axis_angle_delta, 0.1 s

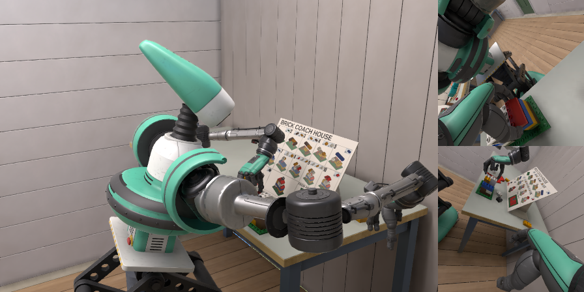R 523 -309 892, 0 1 -100, 27 96 0, 77, tips 15 1 124, 24 93 125, 6 92 125, -10 40 66, -22 39 59. L 371 148 847, 2 -16 -99, 99 12 0, 57, tips 15 -11 124, 23 -83 125, 6 -83 125, -10 -43 56, -22 -42 51. Base. Camera -194 -1045 1426, 34 89 -30, 93 -36 -1

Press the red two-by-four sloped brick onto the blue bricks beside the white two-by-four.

right position: 0.0 0.0 0.0; gripper: 7.7; thumb: 0.0 0.0 0.0; index: 0.0 0.1 0.0; middle: 0.0 0.0 0.0; ring: 0.0 0.0 0.0; little: 0.1 0.0 -0.1
left position: -0.1 -0.1 0.0; rotation: 0.03 1.00 0.01 0.3; gripper: 4.3; thumb: 0.3 -3.8 -0.9; index: -0.2 2.1 -0.3; middle: -0.1 1.9 -0.5; ring: 0.0 0.0 -0.1; little: 0.0 0.0 0.0
base: 0.0 0.0 0.0
